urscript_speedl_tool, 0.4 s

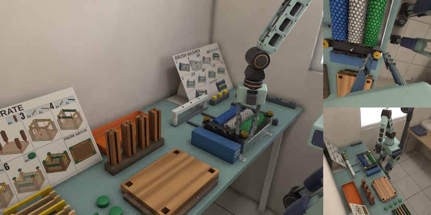R 321 538 882, -1 100 0, 97 1 -26, 36. Base. Camera 654, 0 45 89, 100 0 0

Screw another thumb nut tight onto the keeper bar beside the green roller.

speedl(in_tool([0.002, 0.000, 0.002, -0.01, -0.01, -2.21]), a=5)
rq_move(188)
set_base([0.000, 0.000, 0.000])
